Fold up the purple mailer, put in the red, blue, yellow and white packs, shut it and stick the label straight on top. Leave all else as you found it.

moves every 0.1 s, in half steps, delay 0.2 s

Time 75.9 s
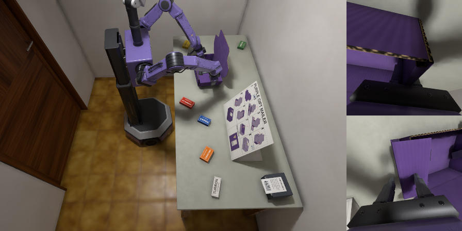C558 R567777504516594530482473595054e499679451 L561793571544590506487500599013e484682591

R509538528470510468500
R510542507471510466496
R515544490474510469500
R518544484478510473500
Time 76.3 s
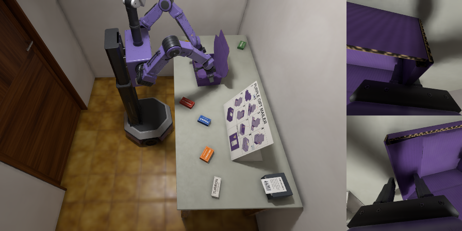C558 R568782510536593513484492598047e494674474 L561793571544590506487500599013e484682591

R517534486487506482500e492514568
R511518491493504490500e503508523
Re510502487
Re512500473
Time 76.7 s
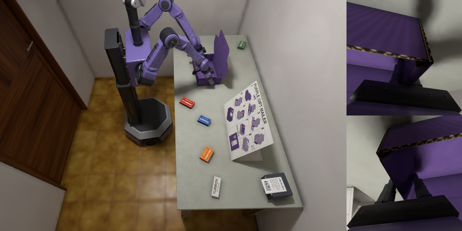C558 R569787507545589504488501599047e492676487 L561793571544590506487500599013e484682591

Re515500467
R503504500e518502462
R504506499497500500495e518504467
R504518493493504499500e511510503
